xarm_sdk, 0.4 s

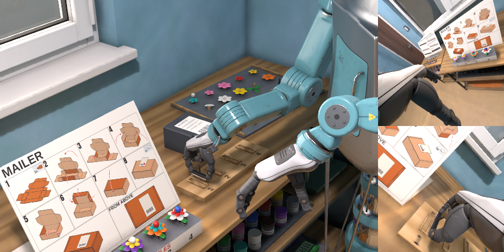R 481 -118 52, 0 0 -100, 66 -75 0, 31, tips 15 15 124, 15 78 125, 6 44 66. L 408 387 293, 0 1 -100, -99 12 0, 96, tips 15 12 123, 21 -106 124, 4 -106 125. Base. Camera 654 1257 971, -9 -87 -49, -99 13 -4
right.set_servo_cartesian([481.5, -118.4, 51.8, 179.9, 0.0, 41.5])
right.set_gripper_position(273)
right.move_thumb(14.9, 14.9, 124.0)
right.move_index(15.0, 77.7, 125.3)
right.move_middle(6.1, 43.9, 65.6)
left.set_servo_cartesian([408.5, 387.4, 293.5, -180.0, 0.3, -96.8])
left.set_gripper_position(850)
left.move_thumb(15.2, 12.0, 123.1)
left.move_index(21.2, -105.7, 124.2)
left.move_middle(4.1, -106.2, 125.3)
base.move(0.0, 0.0, 0.0)

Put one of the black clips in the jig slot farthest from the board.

right.set_servo_cartesian([488.1, -111.3, 48.9, 179.9, -0.1, 41.5])
right.set_gripper_position(141)
right.move_thumb(15.0, 21.2, 123.3)
right.move_index(15.5, 71.1, 124.6)
right.move_middle(6.1, 43.9, 65.5)
base.move(0.1, 0.1, 0.0)
